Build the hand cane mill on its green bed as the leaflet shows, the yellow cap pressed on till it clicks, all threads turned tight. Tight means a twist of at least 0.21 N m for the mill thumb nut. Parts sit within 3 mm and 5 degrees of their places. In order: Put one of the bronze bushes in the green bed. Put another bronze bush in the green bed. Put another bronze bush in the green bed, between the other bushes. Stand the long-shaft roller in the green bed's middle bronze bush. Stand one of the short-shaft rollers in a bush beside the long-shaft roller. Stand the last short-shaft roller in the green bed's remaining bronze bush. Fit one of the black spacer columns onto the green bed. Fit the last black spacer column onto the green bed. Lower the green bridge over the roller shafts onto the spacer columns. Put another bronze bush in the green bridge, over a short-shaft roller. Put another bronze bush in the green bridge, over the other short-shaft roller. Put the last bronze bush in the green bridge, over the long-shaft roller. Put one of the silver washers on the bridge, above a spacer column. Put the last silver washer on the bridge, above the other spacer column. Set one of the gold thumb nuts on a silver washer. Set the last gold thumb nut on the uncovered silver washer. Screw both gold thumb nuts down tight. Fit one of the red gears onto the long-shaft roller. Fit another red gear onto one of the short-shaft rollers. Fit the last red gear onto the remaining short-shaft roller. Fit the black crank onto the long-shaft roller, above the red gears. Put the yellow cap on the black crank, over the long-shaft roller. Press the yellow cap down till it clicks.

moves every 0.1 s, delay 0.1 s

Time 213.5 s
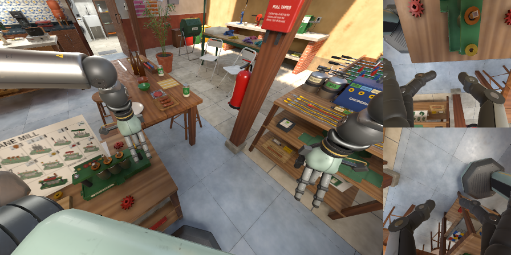C546 R599611300500600500463500407042t500469645i523602629m500529646r477600631e639523241 L443610335500600499453500588038t500529645i523403634m500473646r477397629e383516296

Li500496496 B485521554
B483524562
Li500496497 B481527570
Li500497498 B480526572
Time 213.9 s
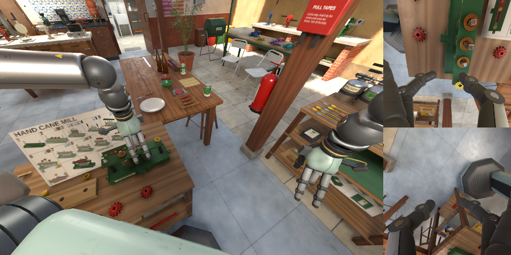C546 R599610300500600500463500407042t500469645i523602629m500529646r477600631e638523244 L443610334500600499453501588038t500529645i523401632m500473646r477397629e380516292

Li500497497 B480526572
B482525568
Li500498498 B483523562
B486519552
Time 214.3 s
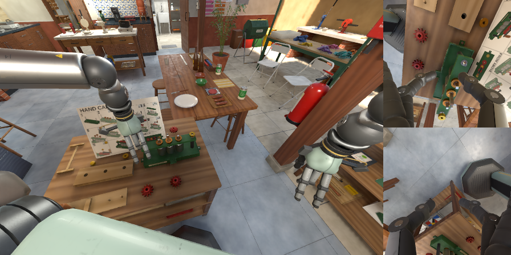C546 R600610300500600500463500407042t500469645i523602629m500529646r477600631e640523241 L443610335500600499453501589038t500529645i523400631m500473646r477397629e384516296

B489515541
B493510527
B497505513
B500503508
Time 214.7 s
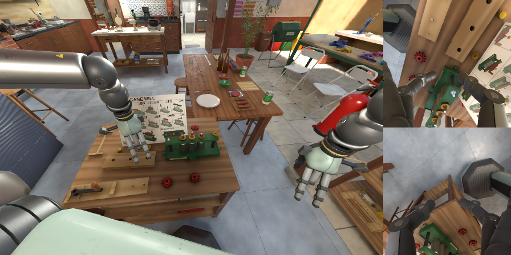C546 R600610300501600500463500407042t500469645i523602629m500529646r477600631e641523242 L444610335501600500453501589038t500529645i523399631m500473646r477397629e385516297

B500507517
B499515532
B498522545
B497527556
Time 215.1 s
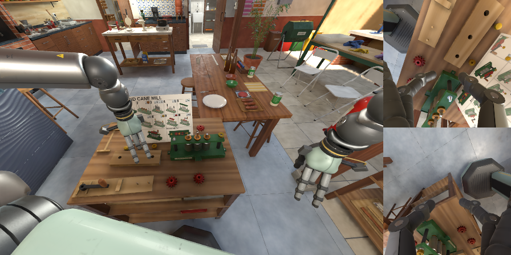C546 R599611300499600500462500407042t500469645i523602629m500529646r477600631e636523244 L442610335499600499453500588038t500529645i523399631m500473646r477397629e379516294

B497530565
B497532570
B496532571
B496532570
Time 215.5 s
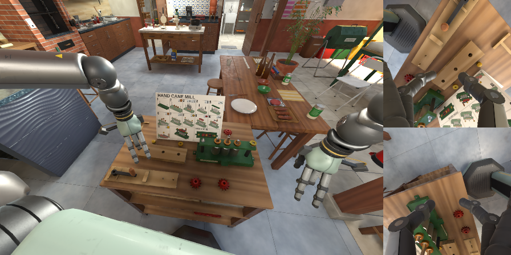C546 R600610300500600500463500407042t500469645i523602629m500529646r477600631e641523241 L443610335500600499453501588038t500529645i523399631m500473646r477397629e385516296

B496530567
B497526559
B498522550
B499517537
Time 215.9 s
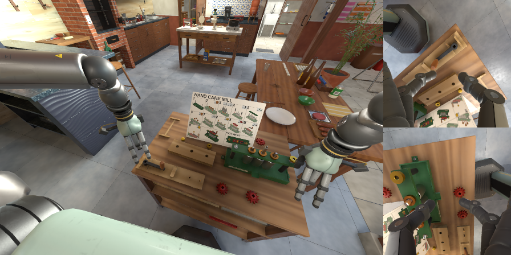C546 R600610300501600500463500407042t500469645i523602629m500529646r477600631e640523243 L444610335501600499453501589038t500529645i523399631m500473646r477397629e383516294

B499510522
R504501498501500501500 B500504509
R503500498
hold
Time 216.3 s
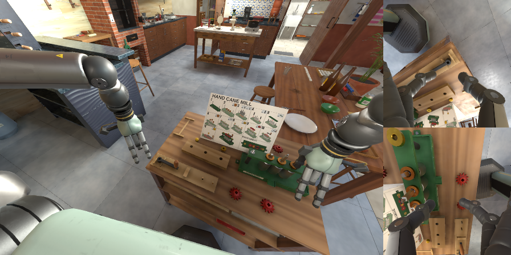C546 R600610300500600500462500407042t500469645i523602629m500529646r477600631e642524240 L444610335501600499453501589038t500529645i523399631m500473646r477397629e385516297

hold
hold
R496499500500501500500
R486503507500509500500
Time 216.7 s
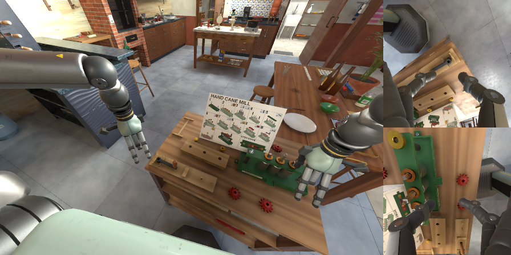C546 R600610300500600501462500407042t500469645i523602629m500529646r477600631e640524241 L443610335500600499453501588038t500529645i523399631m500473646r477397629e384516297

R474508515500518500500
R465512523500524500500
R461513528500527500500
R459514531500529500500e471496551
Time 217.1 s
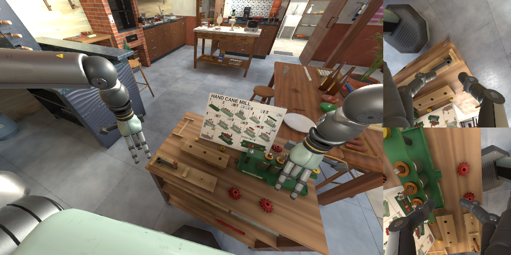C546 R588614308500600500438501422042t500469645i523602629m500529646r477600631e633521258 L443610335500600500453500588038t500529645i523399631m500473646r477397629e384516297

R460513532500529501500e469499548
R463513534500529501500e469504544
R466514536500530501500e468509542
R470514538501530501500
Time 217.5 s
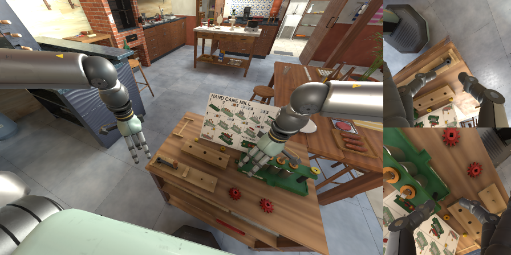C546 R571621323501600499410500456042t500469645i523602629m500529646r477600631e619522278 L443610335500600499453501588038t500529645i523399631m500473646r477397629e384516296

R472514539501529500500
R475518540501528500500
R478522540501527500500
R483527537501525500500
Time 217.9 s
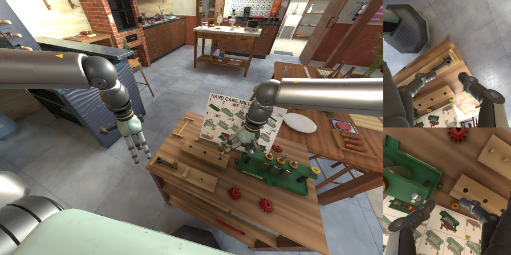C546 R559628341501600500400501498042t500469645i523602629m500529646r477600631e604530292 L443610335500600499453501588038t500529645i523399631m500473646r477397629e384516296

R485532536501523501500
R488534535501523501500
R490534534501522500500
R493530525501516500500
